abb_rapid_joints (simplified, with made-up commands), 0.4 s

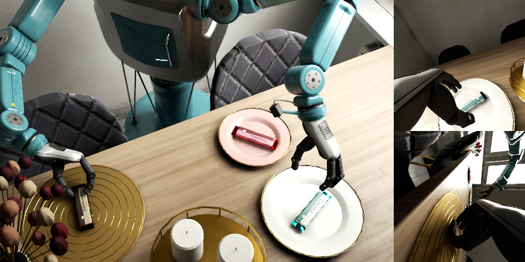R joints 84 12 -67 57 -67 55 62, 661 56 24, 51 50 -70, -61 78 11, 26, tips 15 26 124, 21 69 126, 4 66 124. L joints 38 123 -42 121 -123 45 -64, 456 576 117, 34 -7 -94, -37 -93 -6, 65, tips 15 -7 124, 21 -86 125, 4 -87 125. Torso joints 149. Camera 1037 537 984, -55 -23 -80, -39 92 0
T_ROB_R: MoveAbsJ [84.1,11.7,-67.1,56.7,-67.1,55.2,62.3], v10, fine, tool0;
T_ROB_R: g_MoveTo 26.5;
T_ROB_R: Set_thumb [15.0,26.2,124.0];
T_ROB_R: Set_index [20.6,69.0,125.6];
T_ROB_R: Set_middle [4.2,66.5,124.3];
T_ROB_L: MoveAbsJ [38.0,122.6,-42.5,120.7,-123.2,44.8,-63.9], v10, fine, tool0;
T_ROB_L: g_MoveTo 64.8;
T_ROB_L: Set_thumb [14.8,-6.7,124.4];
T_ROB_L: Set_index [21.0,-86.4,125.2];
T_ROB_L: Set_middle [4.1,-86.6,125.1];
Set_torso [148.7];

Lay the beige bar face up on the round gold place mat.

T_ROB_R: MoveAbsJ [83.9,11.6,-67.2,56.4,-67.1,55.1,62.0], v10, fine, tool0;
T_ROB_R: g_MoveTo 31.4;
T_ROB_R: Set_thumb [15.6,23.4,124.1];
T_ROB_R: Set_index [20.6,71.7,125.8];
T_ROB_R: Set_middle [4.0,69.5,124.2];
T_ROB_L: g_MoveTo 65.0;
T_ROB_L: Set_thumb [14.9,-6.3,124.3];
T_ROB_L: Set_index [21.0,-86.6,125.2];
T_ROB_L: Set_middle [4.1,-86.8,125.2];
